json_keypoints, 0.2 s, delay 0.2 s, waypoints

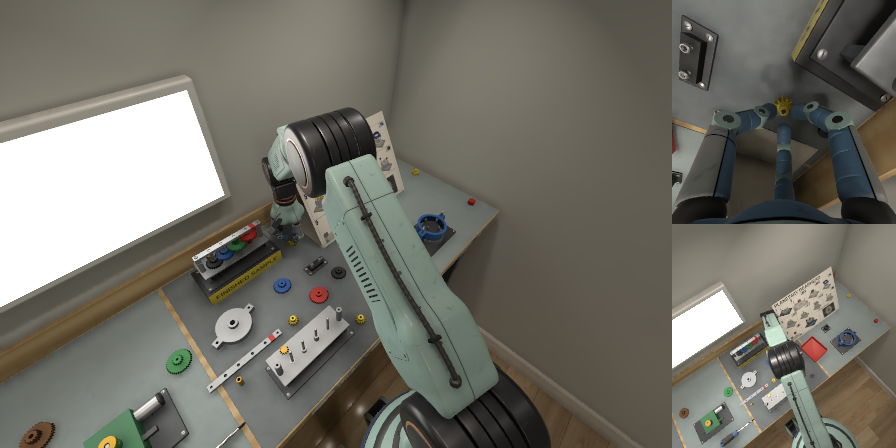R 562 -158 43, 1 -1 -100, 100 -1 1, 19, tips 0 -18 147, 15 9 147, -15 9 146. Base. Head -43 46. Camera 32 155 715, 50 -48 -72, -69 -73 0
{"arm": {"points": [561.0, -157.1, 162.6, 542.3, -157.6, 42.4, 581.6, -158.1, 42.7], "thumb": [0.0, -17.6, 146.8], "index": [15.1, 8.8, 146.5], "middle": [-15.5, 9.1, 146.4]}, "base": [0.0, 0.0, 0.000], "head": [-0.759, 0.803]}

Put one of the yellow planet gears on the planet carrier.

{"arm": {"points": [560.2, -157.0, 144.4, 541.6, -157.9, 24.3, 581.0, -158.3, 24.6], "thumb": [0.0, -17.7, 146.9], "index": [15.4, 9.1, 146.7], "middle": [-15.7, 9.3, 146.5]}, "base": [-0.2, 0.5, 0.000], "head": [-0.757, 0.803]}
